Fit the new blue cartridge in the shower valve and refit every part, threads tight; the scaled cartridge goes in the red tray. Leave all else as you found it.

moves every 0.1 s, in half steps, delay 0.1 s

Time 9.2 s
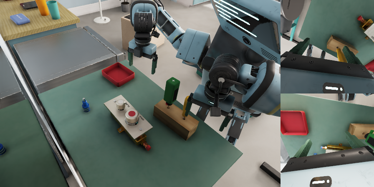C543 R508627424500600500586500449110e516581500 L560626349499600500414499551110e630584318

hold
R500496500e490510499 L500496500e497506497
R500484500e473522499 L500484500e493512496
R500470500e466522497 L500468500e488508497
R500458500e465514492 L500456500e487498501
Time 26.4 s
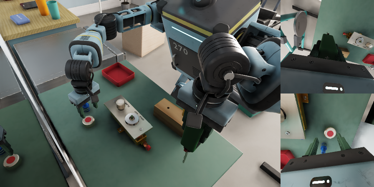C543 R456644376500600500438500421056e464587453 L538597316500600500429500571041e612566319

R579444514500520500500
R587458514500520500500
R589470515501520498500
R586486513501518498500
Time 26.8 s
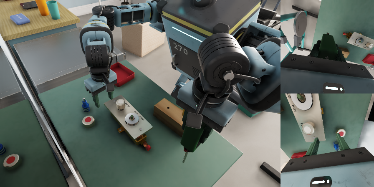C543 R475635380500600500427500432056e463581456 L538597316500600500429500571041e612566319

R574500510500514500497e503490497
R548520507500510500497
R522536504501506498500
R506544502
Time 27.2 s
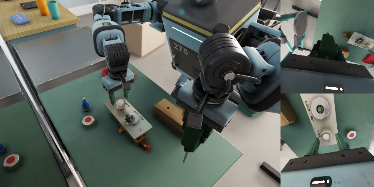C543 R486638381500600500422500438053e463582455 L538597316500600500429500571041e612566319

R500538500
R500522500
hold
hold
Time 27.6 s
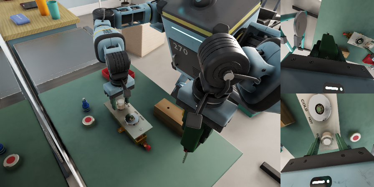C543 R486643381500600500422500438053e463585455 L538597316500600500429500571041e612566319

R500500500500500500474
hold
hold
hold
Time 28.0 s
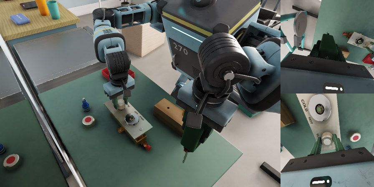C543 R486643381500600500422500438037e463584455 L538597316500600500429500571041e612566319

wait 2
R500486500 L496486505
R500472500 L487478515
R499458502 L471482538
R500446506 L456494560e458478509
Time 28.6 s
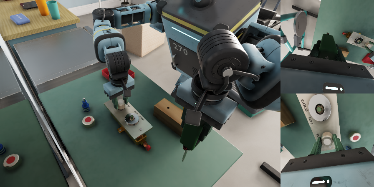C543 R486643381500600500422500438037e463584455 L537595317500600500429500571041e610565319

R502460530 L446506576
R502496559 L439514578
R498512581 L434514579
R502526596 L436514580
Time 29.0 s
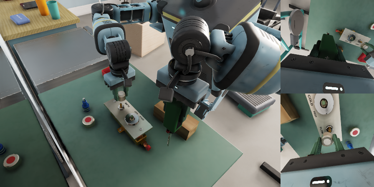C543 R486636388500600499422500438037e460581461 L525596332500600500429500571041e599561321

R505536601 L441514579e431490522
R504544597 L444514574e437486526
R504556590 L455512556
R502568582e488528567 L468510539
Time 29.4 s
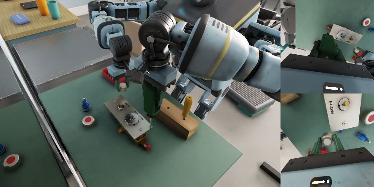C543 R487643409500600499422500438037e453584479 L512599349500600500429500571041e584559326

R501580563 L484502519500500500500
R502586544 L496498505
R502574523
R500550508499500502500
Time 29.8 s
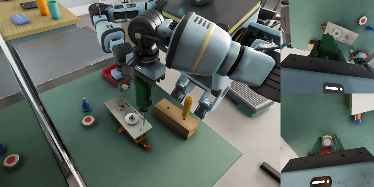C543 R487662424501600500422501438037e451594491 L507601355500600500429500571041e579559328

R500528500
R501514498500500500517
hold
R500504500
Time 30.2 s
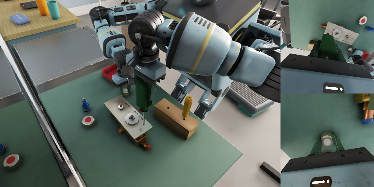C543 R487667424500600500421500438043e452596491 L507601355500600500429500571041e579559328

hold
hold
hold
hold
L496506501
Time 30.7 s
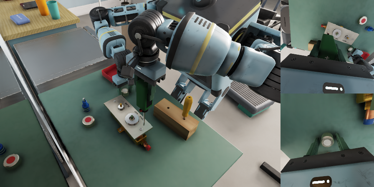C543 R487668424500600500421500438054e452597491 L507601355500600500429500571041e579559328

L489512501
L487514501
L489512501
L496514501
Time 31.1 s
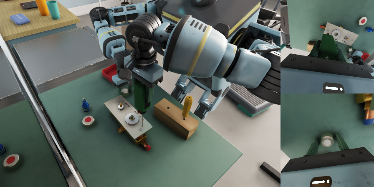C543 R487668424500600500421500438054e452597491 L505604355500600500429500571041e577561329

L499516502
L500516500
L500516500
hold
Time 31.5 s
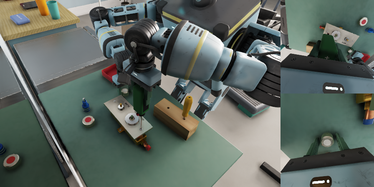C543 R487668424500600500421500438054e452597491 L505606355500600499429500571041e577562328

hold
hold
hold
hold
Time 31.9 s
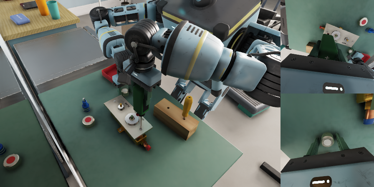C543 R487668424500600500421500438054e452597491 L505607355500600499429500571041e577562328

R501478498
R498452499
R489428501e495456509
R479416502e496448515
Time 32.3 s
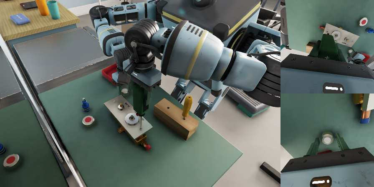C543 R487661425500600500421500438054e451591492 L505606355500600499429500571041e577562328

R457416507
R437424511
R422438513
R413446515 L500514500
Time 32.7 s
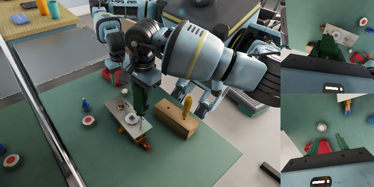C543 R478645426500600500422500438054e451584498 L505606355500600499429500571041e577562328

R408454516
R413462515
R430472512
R448482506
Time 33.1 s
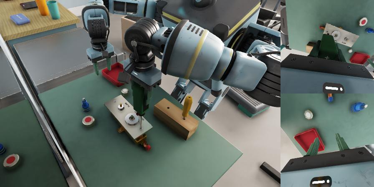C543 R459635429500600500422500438054e451581506 L505606355500600499429500571041e577562328

R472494503
hold
L500516500
hold
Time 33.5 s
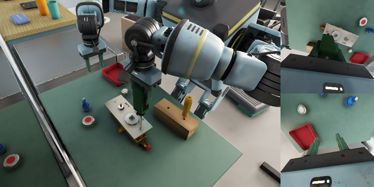C543 R452632430500600500422500438054e451580507 L505606355500600499429500571041e577562328

hold
hold
hold
hold
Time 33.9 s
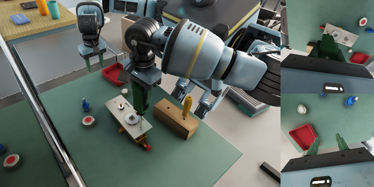C543 R452632430500600500422500438054e451580507 L505605355500600499429501571041e577562328

hold
hold
L501518498
R499500498
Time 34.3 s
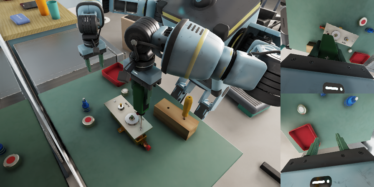C543 R452632430500600500422500438054e451580507 L505605355500600499429501571041e577562328

R497500497
hold
hold
L500518500
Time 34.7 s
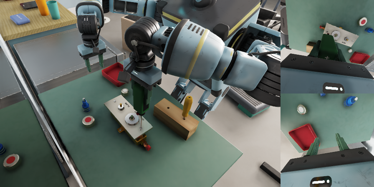C543 R452632430500600500422500438054e451580507 L505605355500600499429500571041e577562328

hold
hold
hold
hold
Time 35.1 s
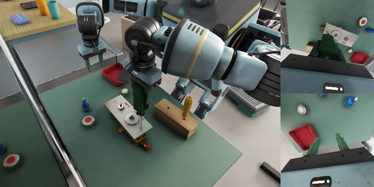C543 R452632430500600500422500438054e451580507 L505605355500600499429500571041e577562328

hold
hold
hold
hold
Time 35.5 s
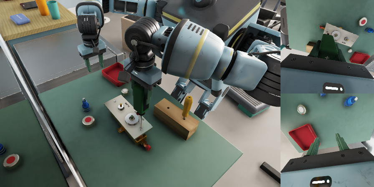C543 R452632430500600500422500438054e451580507 L505605355500600499429500571041e577562328

hold
hold
hold
hold
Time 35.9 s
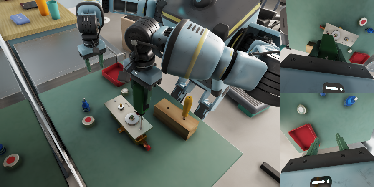C543 R452632430500600500422500438054e451580507 L505605355500600499429500571041e577562328

hold
hold
hold
hold
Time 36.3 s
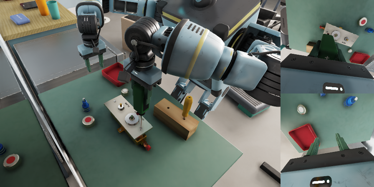C543 R452632430500600500422500438054e451580507 L505605355500600499429500571041e577562328

hold
hold
hold
hold
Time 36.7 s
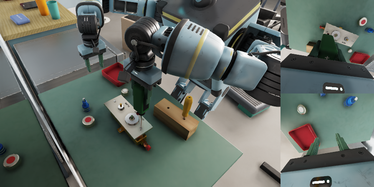C543 R452632430500600500422500438054e451580507 L505605355500600499429500571041e577562328

hold
hold
hold
hold
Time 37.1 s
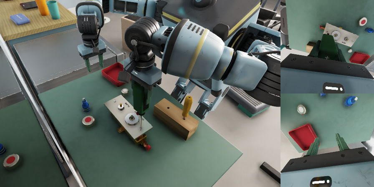C543 R452632430500600500422500438054e451580507 L505605355500600499429500571041e577562328

hold
hold
hold
hold
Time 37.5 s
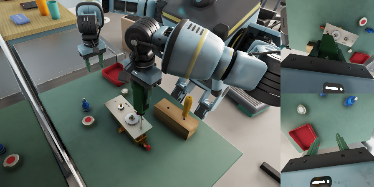C543 R452632430500600500422500438054e451580507 L505605355500600499429500571041e577562328

hold
hold
hold
hold
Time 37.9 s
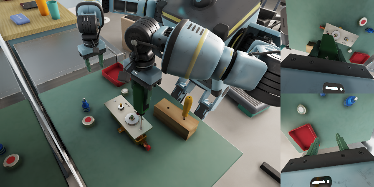C543 R452632430500600500422500438054e451580507 L505605355500600499429500571041e577562328

hold
hold
hold
hold
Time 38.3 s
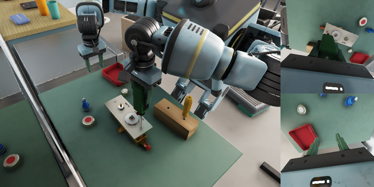C543 R452632430500600500422500438054e451580507 L505605355500600499429500571041e577562328

hold
hold
hold
hold
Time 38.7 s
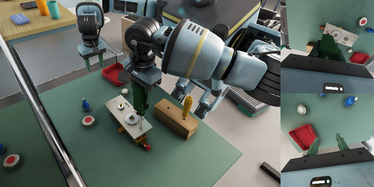C543 R452632430500600500422500438054e451580507 L505605355500600499429500571041e577562328

hold
hold
hold
hold
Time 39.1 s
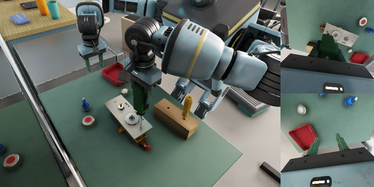C543 R452632430500600500422500438054e451580507 L505605355500600499429500571041e577562328

hold
hold
hold
hold
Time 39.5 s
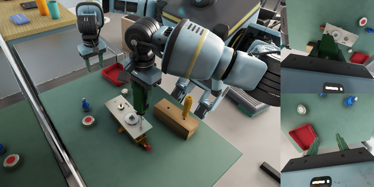C543 R452632430500600500422500438054e451580507 L505605355500600499429500571041e577562328

hold
hold
hold
hold
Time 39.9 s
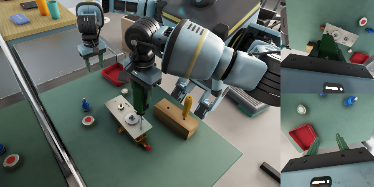C543 R452632430500600500422500438054e451580507 L505605355500600499429500571041e577562328

hold
hold
hold
hold
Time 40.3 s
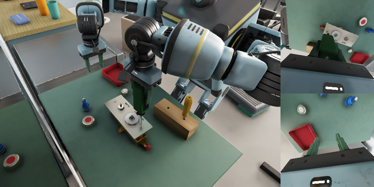C543 R452632430500600500422500438054e451580507 L505605355500600499429500571041e577562328

hold
hold
hold
hold
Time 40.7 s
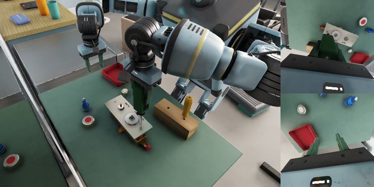C543 R452632430500600500422500438054e451580507 L505605355500600499429500571041e577562328

hold
hold
hold
hold
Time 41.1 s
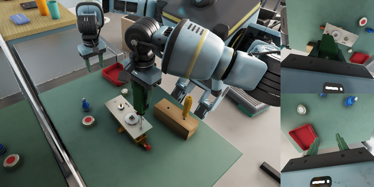C543 R452632430500600500422500438054e451580507 L505605355500600499429500571041e577562328

hold
hold
hold
hold
